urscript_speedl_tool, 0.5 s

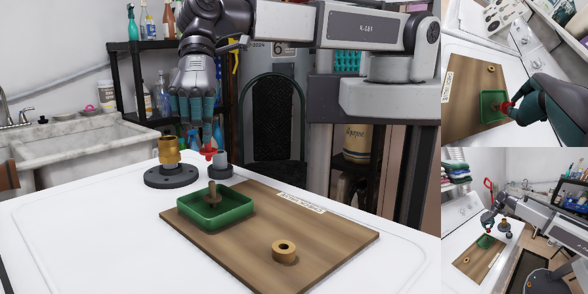R -30 148 541, 0 100 -2, -5 -2 -100, 0, tips 15 39 122, 16 63 122, 6 34 80, -8 29 72, -18 31 64. Camera 287, -1 30 95, 100 4 0

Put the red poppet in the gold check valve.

speedl(in_tool([-0.132, -0.191, -0.030, 0.00, 0.00, 0.00]), a=5)
rq_move(255)
set_thumb([0.000, 0.000, 0.000])
set_index([0.000, 0.000, 0.000])
set_middle([0.000, 0.000, 0.000])
set_ring([0.000, 0.000, 0.000])
set_little([0.000, 0.000, 0.000])
